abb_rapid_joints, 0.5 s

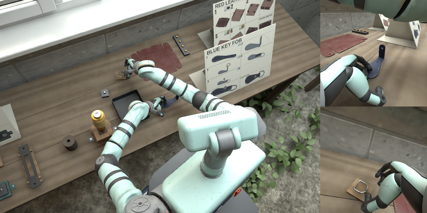R joints 50 19 -19 75 31 -78 93, 694 -152 54, 24 39 -89, 84 -54 0, 29, tips 13 11 91, 13 68 92, 5 36 63. L joints 61 11 -64 72 91 -46 33, 418 -196 3, -53 -42 -74, -66 75 5, 29, tips 13 -11 91, 14 -68 91, 5 -37 62. Torso joints 205. Base. Camera 83 270 1199, 27 -34 -90, -65 -76 9
T_ROB_R: MoveAbsJ [50.5,18.7,-18.8,74.7,30.8,-78.1,92.9], vmax, fine, tool0;
T_ROB_R: g_MoveTo 28.9;
T_ROB_R: Set_thumb [12.7,10.7,91.0];
T_ROB_R: Set_index [12.8,68.1,91.5];
T_ROB_R: Set_middle [5.5,36.3,62.7];
T_ROB_L: MoveAbsJ [61.0,10.6,-64.2,72.3,90.6,-46.2,32.5], vmax, fine, tool0;
T_ROB_L: g_MoveTo 28.6;
T_ROB_L: Set_thumb [13.0,-11.0,90.6];
T_ROB_L: Set_index [13.7,-67.7,90.6];
T_ROB_L: Set_middle [5.2,-36.7,62.4];
Set_torso [204.8];
Set_base [0.0,0.0,0.0];

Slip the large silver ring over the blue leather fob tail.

T_ROB_R: MoveAbsJ [52.5,17.2,-19.8,69.2,28.3,-74.3,93.0], vmax, fine, tool0;
T_ROB_R: Set_thumb [11.9,10.8,91.2];
T_ROB_R: Set_index [12.5,68.1,91.4];
T_ROB_R: Set_middle [5.5,36.3,62.8];
T_ROB_L: MoveAbsJ [61.0,10.4,-64.3,71.8,90.7,-46.4,32.7], vmax, fine, tool0;
T_ROB_L: g_MoveTo 29.3;
T_ROB_L: Set_thumb [13.0,-11.1,91.0];
T_ROB_L: Set_index [11.9,-68.7,92.6];
T_ROB_L: Set_middle [5.4,-36.7,63.0];
